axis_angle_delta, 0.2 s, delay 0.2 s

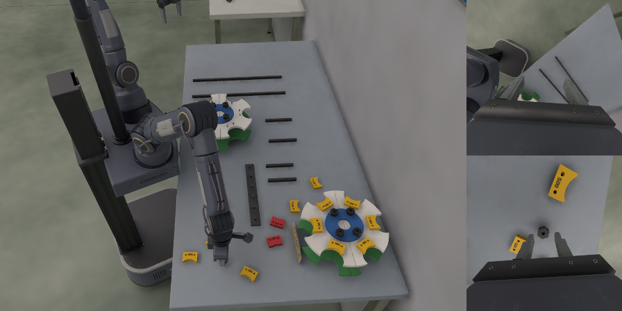R 134 -630 870, -1 0 -100, -47 -88 0, 42. L 365 385 1222, 0 1 -100, 92 39 0, 81. Base. Camera -81 -1185 2036, 29 61 -74, 90 -44 -1

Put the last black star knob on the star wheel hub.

right position: 0.1 0.2 0.1; rotation: -0.66 0.01 -0.75 0.1
left position: 0.0 0.0 0.0
base: 0.0 0.0 0.0
